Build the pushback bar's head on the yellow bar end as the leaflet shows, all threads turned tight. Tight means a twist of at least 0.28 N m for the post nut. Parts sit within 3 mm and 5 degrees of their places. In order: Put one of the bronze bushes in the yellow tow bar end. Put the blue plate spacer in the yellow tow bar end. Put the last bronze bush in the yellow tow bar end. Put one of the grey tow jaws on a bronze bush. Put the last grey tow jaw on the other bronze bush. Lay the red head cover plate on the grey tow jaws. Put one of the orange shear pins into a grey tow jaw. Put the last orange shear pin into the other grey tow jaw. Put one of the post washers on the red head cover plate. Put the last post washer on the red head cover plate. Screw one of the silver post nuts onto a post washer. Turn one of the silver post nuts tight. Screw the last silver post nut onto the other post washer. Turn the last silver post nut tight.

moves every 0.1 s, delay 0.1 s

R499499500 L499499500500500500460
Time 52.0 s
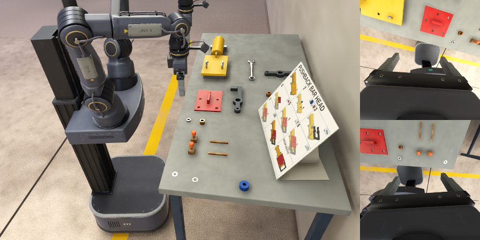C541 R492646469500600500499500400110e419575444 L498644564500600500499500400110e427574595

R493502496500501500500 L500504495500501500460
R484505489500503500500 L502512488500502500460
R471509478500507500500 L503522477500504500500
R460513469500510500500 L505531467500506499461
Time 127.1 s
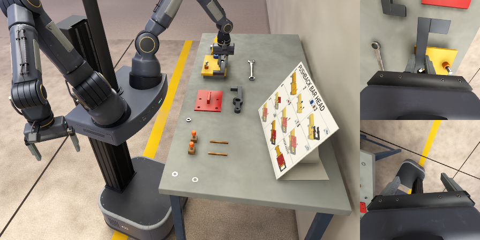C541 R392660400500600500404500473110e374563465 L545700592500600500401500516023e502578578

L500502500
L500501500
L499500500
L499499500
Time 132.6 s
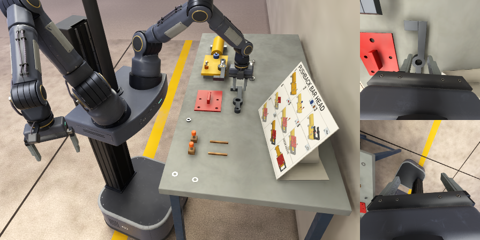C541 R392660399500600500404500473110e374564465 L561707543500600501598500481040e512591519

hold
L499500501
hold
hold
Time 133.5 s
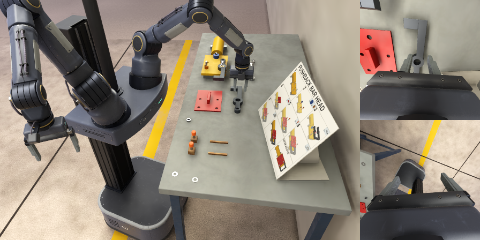C541 R392660399500600500404500473110e374564465 L561707543500600500599500483040e512592518

L498518502
L499522502
L500522500
L499518500
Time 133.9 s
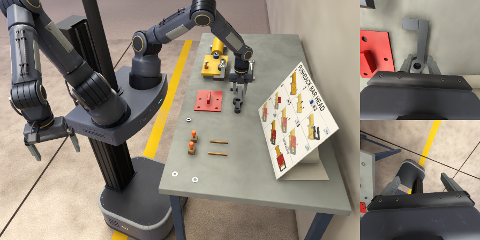C541 R392660399500600500404500473110e374564465 L561714543500600500599500483040e515596519

L499510501
L499504501
hold
hold
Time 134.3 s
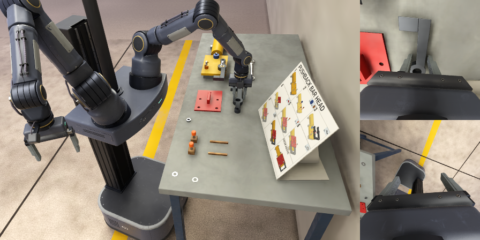C541 R392660399500600500404500473110e374564465 L561719543500600500599500483040e518600520

hold
hold
L500499500
L500498500
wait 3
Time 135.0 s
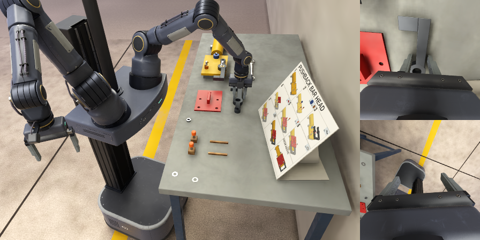C541 R392660399500600500404500473110e374564465 L561719543500600500599500483040e518599519

L499499501500500500460
hold
hold
L500500500
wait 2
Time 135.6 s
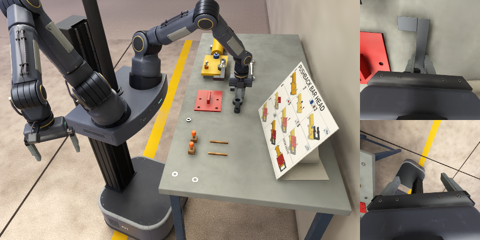C541 R392660399500600500404500473110e374564465 L561719543500600501599500483023e518599519

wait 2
L499489500
L499477501
L499465502499503500500
L496459505499508500500e484476503
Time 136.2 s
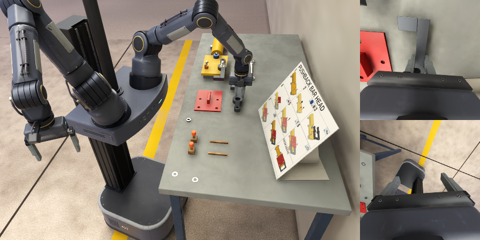C541 R393660399500600500404500472110e374564465 L561715543500600501599500483023e516597519

L490464511500518500500e485474510
L484471520500529500500e487473522
L480479526500537500500e490474532
L479483528500542500500
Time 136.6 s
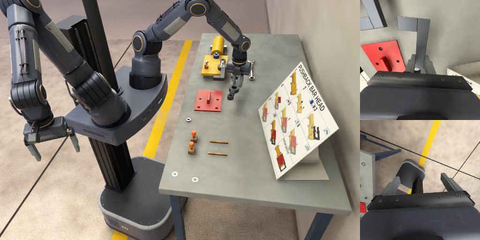C541 R392660399500600500404500473110e374563465 L557701548500600500590500456023e509585524

L479485527500545500500
L479487526500545501500
L480488525500546501500
L481489524500545500500
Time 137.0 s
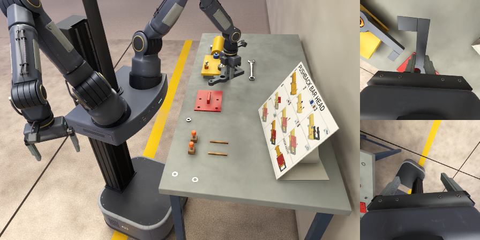C541 R392660399500600500404500473110e374563465 L548696559500600500543500410023e504575541

L481490524500545500500
L480490524500546500500
L480490524501547500500
L480490524501546500500
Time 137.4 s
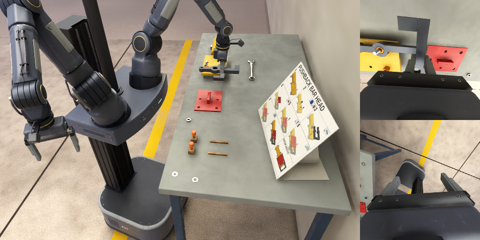C541 R392660399500600500404500473110e374563465 L540693570500600499475499403023e498570557

L480491525500546500500
L480491526500546500500
L479491527501545500500
L477492528501544500500
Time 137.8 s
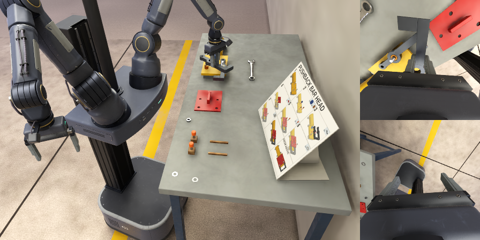C541 R392660400500600500404500473110e374563465 L531690581500600499418500443023e489567570

L476495529500541500500
L477499528500536500500
L483507522501526500500
L490515513501517499500
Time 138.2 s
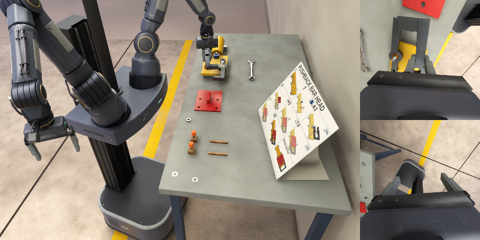C541 R392660400500600500404500473110e374563465 L521690593500600499400500502023e482565577

L496519505
L498518501500502500500
L499510499
hold
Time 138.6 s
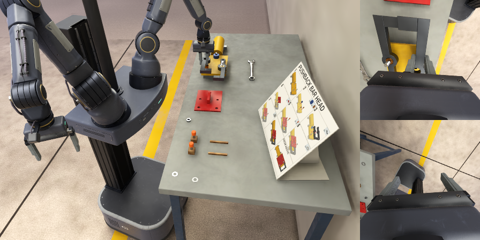C541 R392660400500600500404500473110e374563465 L519699596500600500402500517023e488570580

hold
hold
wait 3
L500496499
L500496499500501499500
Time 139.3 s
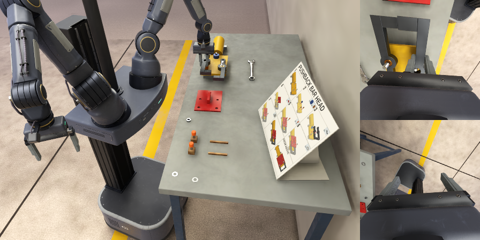C541 R392660400500600500404500473110e374563465 L519700596500600500402500517023e489570581

hold
L499497500
hold
L500498500
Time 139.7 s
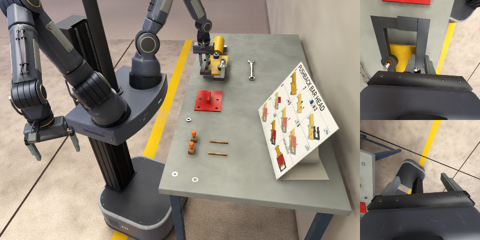C541 R392660400500600500404500473110e374563465 L519700596500600500402500518023e489570581

L500500500500499500500
L500502500
L500502500501499500500
L500501500
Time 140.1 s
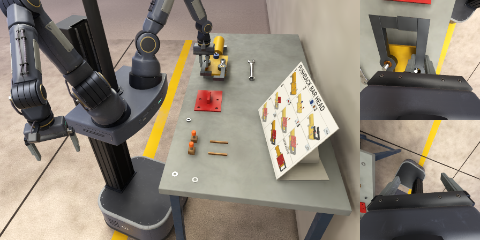C541 R392660400500600500404500473110e374563465 L519702596500600500402500517023e491571581

L500500499
L500499499500500499500
L499498500
L499498500
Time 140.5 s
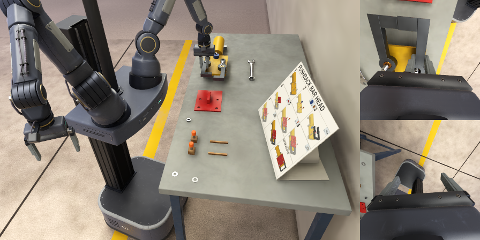C541 R392660400500600500404500473110e374563465 L519703596500600500401500517023e492572581

hold
L500498500
L499498500
L499499500
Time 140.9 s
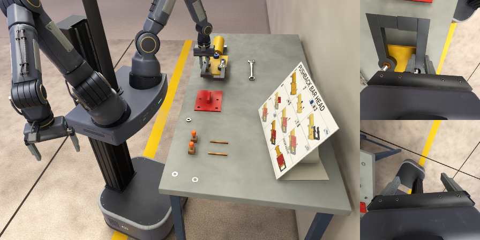C541 R392660400500600500404500473110e374563465 L519704596500600500401500517023e493573581

L499499499
L500500499
L499501500
L499501500
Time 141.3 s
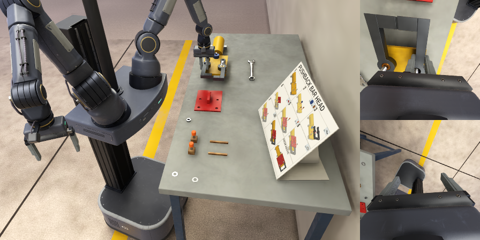C541 R392660400500600500404500473110e374563465 L519705596500600500401500517023e494573582

L499501500
L499501500
L500501500
L500500499
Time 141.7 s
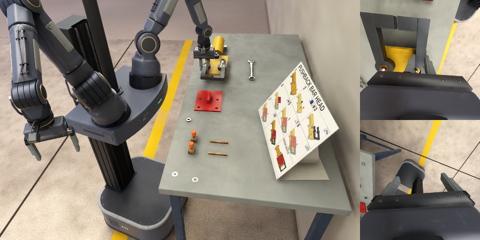C541 R392660400500600500404500473110e374563465 L519707596500600500401500517023e495575583

L499499499
hold
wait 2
L499500500500500500517
hold
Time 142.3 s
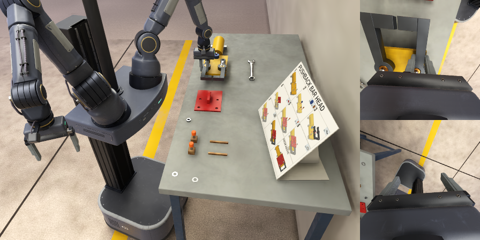C541 R392660400500600500404500473110e374563465 L519708596500600500401500517023e496576583

hold
hold
hold
L500491500e495494494
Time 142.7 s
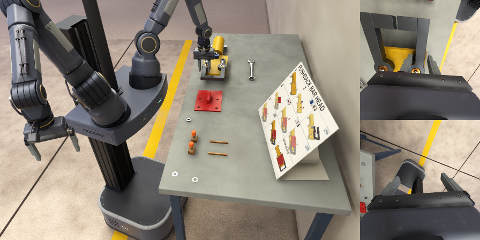C541 R392660399500600500404500473110e374563465 L519708596500600500401500517040e496576583

L500479500e485486490
L499468499
L499460498
L500466486
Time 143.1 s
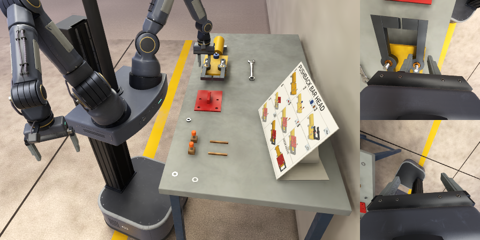C541 R392660399500600500404500473110e374564465 L519698596500600500401500517040e490571580

L500483471
L501498455
L502509442500499500500
L502516437
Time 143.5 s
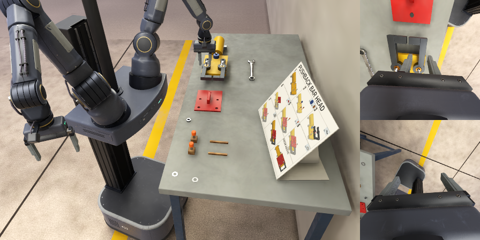C541 R392660400500600500404500473110e374564465 L520692581500600500401500517040e482565575

L502520436
L502520438
L501520439499499500500e529511454
L501515452
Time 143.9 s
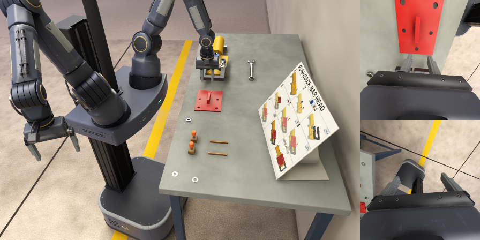C541 R392660399500600500404500473110e374564465 L521701554500600501401500516040e494568562

L501511466
L500506482
hold
hold
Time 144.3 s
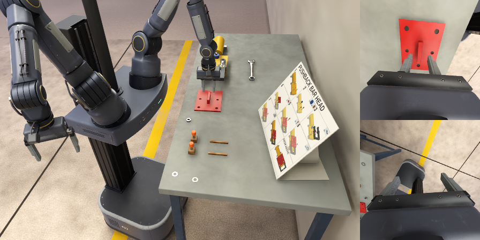C541 R392660399500600500404500472110e374563465 L522705541500600500401500515040e501571548

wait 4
L500500501
hold
hold
L500509501
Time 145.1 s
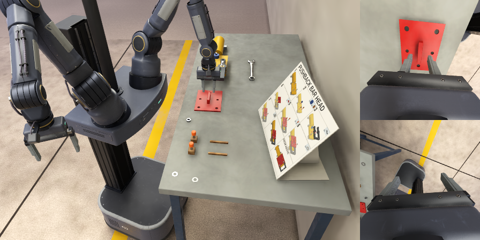C541 R392660399500600500404500473110e374563465 L522705541500600500401500515040e501571549

L499519501
L500524501
L500523500500500500500
L500517500
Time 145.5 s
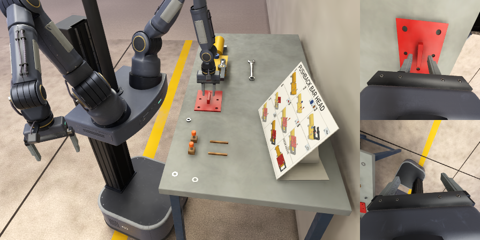C541 R392660399500600500404500473110e374563465 L522712541500600500401500515040e507577546

L499511501
hold
hold
hold
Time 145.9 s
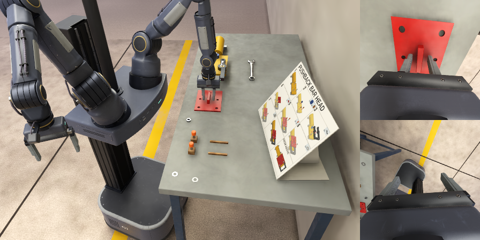C541 R392660399500600500404500473110e374563465 L522718541500600500401500515040e512581545

hold
L500500500500500500460
hold
hold
hold
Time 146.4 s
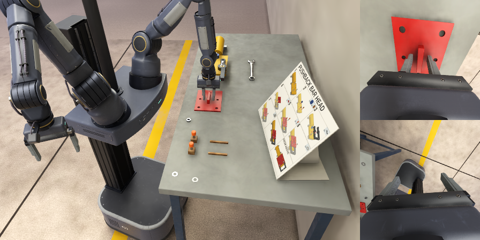C541 R392660399500600500404500473110e374563465 L522718541500600500401500515030e512581545

hold
hold
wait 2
L499489501
L499477501
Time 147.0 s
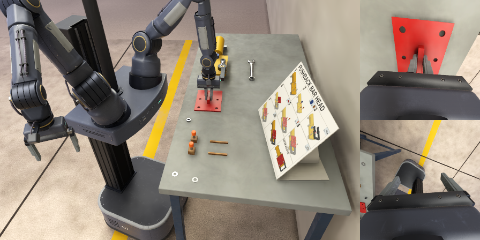C541 R392660399500600500404500473110e374563465 L522718541500600500401500515014e512581545

L500462503
L501450508
L505452523
L508462539
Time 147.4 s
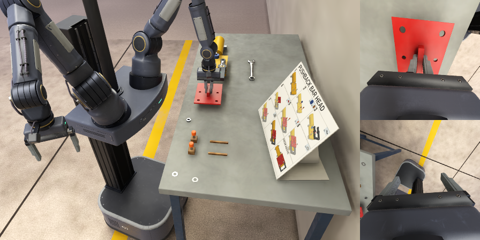C541 R392660399500600500404500473110e374563465 L522704543500600500401499515014e500571551

L510473552
L512478558
L512484560
L513486560
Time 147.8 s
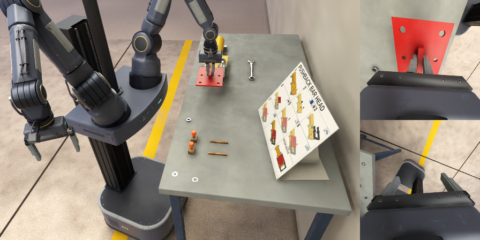C541 R392660400500600500404500473110e374563465 L526693563499600500401499516014e488565567

L513487562
L513488562501501499500
L512489561
L512490561e512512512
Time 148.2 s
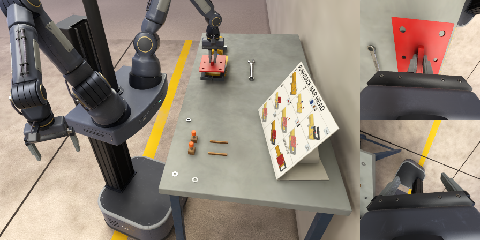C541 R392660400500600500404500473110e374563465 L531689590500600500401500516014e487567576

L511494557
L510498549
L506504534
L503508518
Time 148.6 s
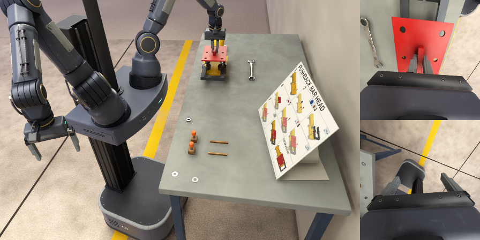C541 R392660400500600500404500473110e374563465 L536688614500600500401500516014e492573582

L500504506500500500500
hold
hold
L499495499
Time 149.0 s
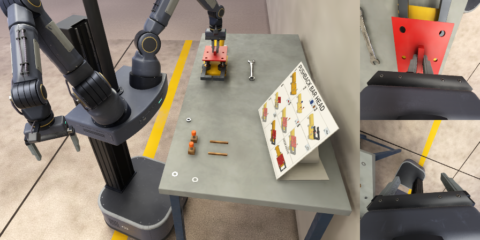C541 R392660400500600500404500473110e374563465 L536692619500600500401500516014e496576584

hold
L499498499
L499499498
L499500498
